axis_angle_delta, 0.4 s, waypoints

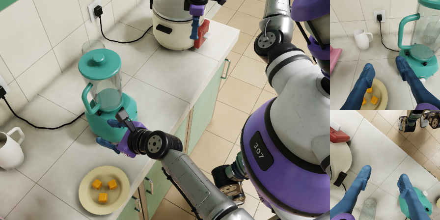R 244 -467 272, 0 0 -100, 38 93 0, 56. L 614 -110 255, 62 -64 -45, -64 -75 18, 44. Camera 566 348 948, -15 -58 -80, -97 24 0

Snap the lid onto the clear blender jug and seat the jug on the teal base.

done
